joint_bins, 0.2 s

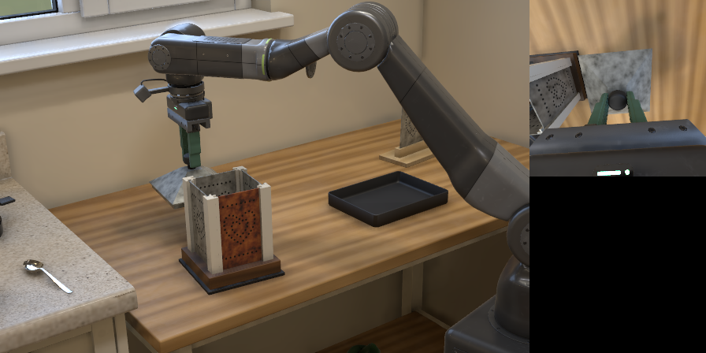R joints -24 52 37 0 91 -46, 700 214 982, 0 0 -100, 94 -34 0, 29. Torso joints 367. Base. Camera -495 1210 1533, 66 -66 -36, -72 -70 -4

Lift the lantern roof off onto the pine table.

128 134 142 128 109 128 0 128 128 128 128
